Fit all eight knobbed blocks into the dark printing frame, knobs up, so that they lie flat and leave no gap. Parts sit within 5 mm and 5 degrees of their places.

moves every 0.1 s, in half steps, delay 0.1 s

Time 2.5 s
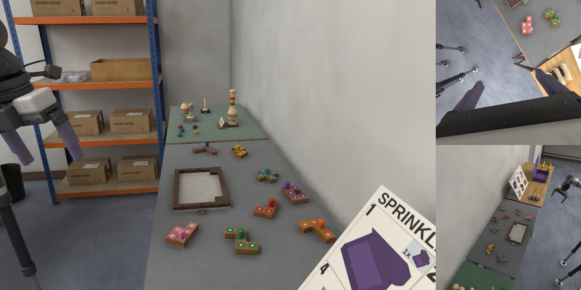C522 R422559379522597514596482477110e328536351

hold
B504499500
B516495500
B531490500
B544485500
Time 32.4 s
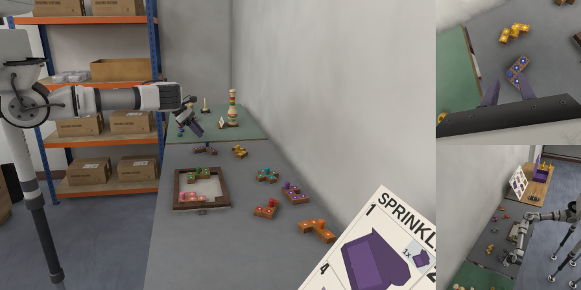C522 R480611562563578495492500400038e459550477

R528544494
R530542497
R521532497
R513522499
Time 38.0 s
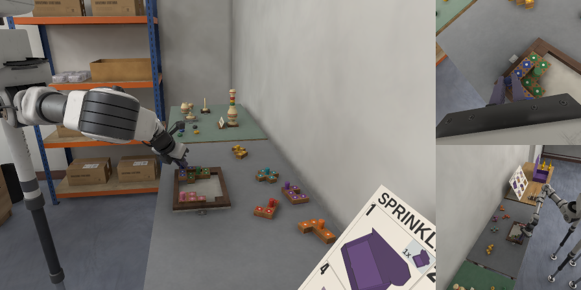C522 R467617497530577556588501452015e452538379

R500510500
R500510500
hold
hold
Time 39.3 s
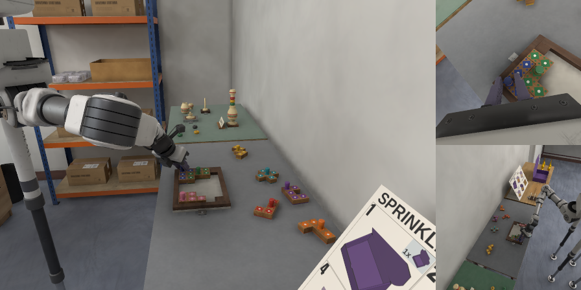C522 R467619497530577556588501452026e452541380

R507448506500504500500e500452508
R516456518500514500500e513472524
R531470534500526500512
R544474548500536498500
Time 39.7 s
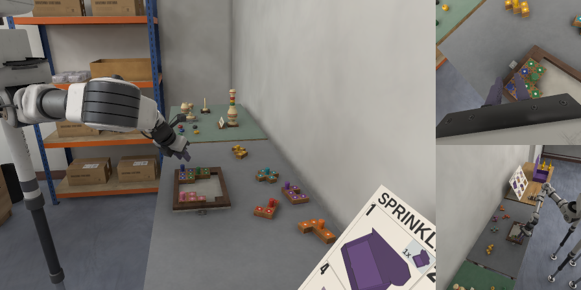C522 R469610499534577554585501447026e453534381

R552476558500544498500
R558478565500552498500e553526603
R561484570500556498500e551520621
R563490571500556498500e543516632
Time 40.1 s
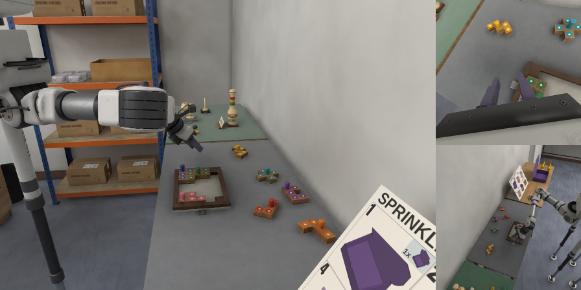C522 R480605512550577540562500422038e463540398

R562496568500556498500
R560504568500558498500
R559510570499558498500
R561512570499556498500
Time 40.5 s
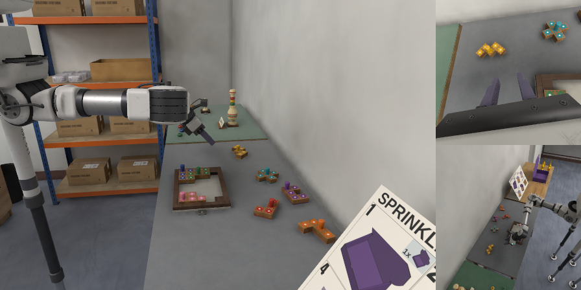C522 R493605526562577516525500403038e470544425

R560512568500556498500
R558514567500556498500
R553516564499554498500
R548514559499548498500
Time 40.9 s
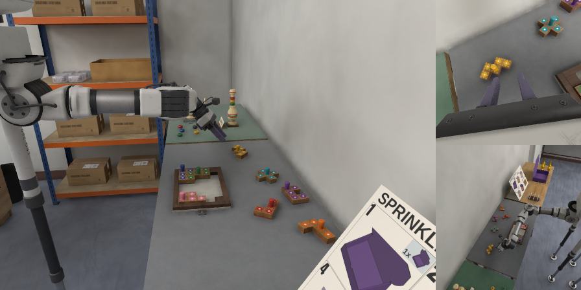C522 R506608541563577490484500401038e468549454

R538512548500540498500
R528508536500528498500
R520506521500518498500
hold
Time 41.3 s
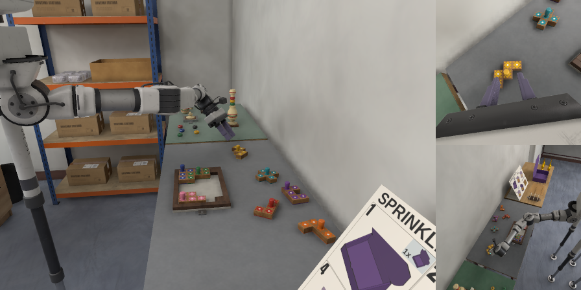C522 R513610550558576473459499409038e459553477

hold
R502500500
hold
hold
R511516496
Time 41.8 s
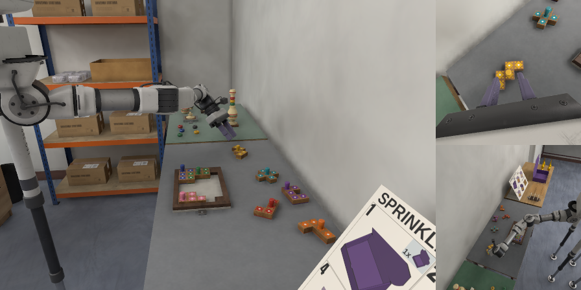C522 R514611551558576472457500410038e457553480

R521532491500500500493
R528542488
R528540488
R519532490
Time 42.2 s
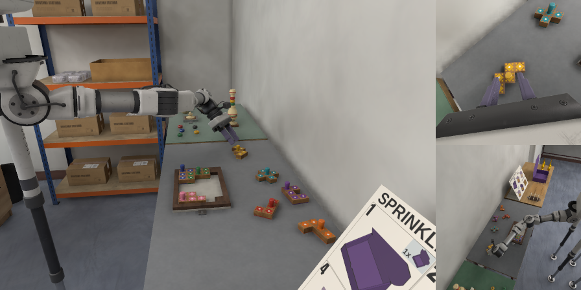C522 R517616549558576472457500410034e456556481

R512522495
hold
R502504500
hold
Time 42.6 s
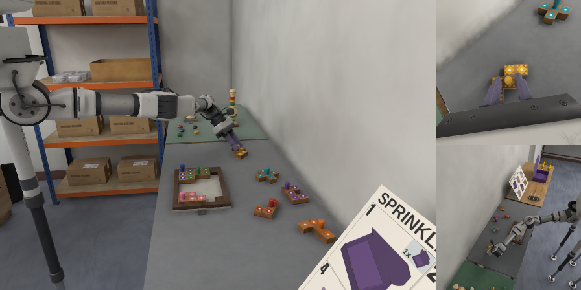C522 R520621548558576472457500410031e456558481

R500500500502500500469
hold
hold
hold
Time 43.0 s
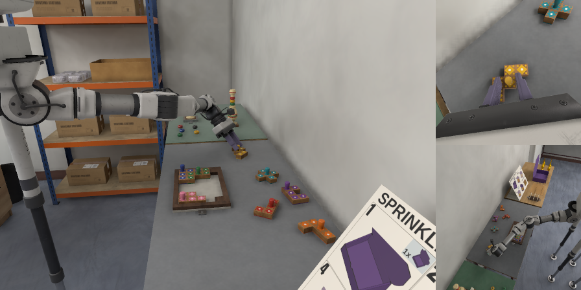C522 R520621548558576473457500410031e456558480

hold
hold
hold
hold
hold
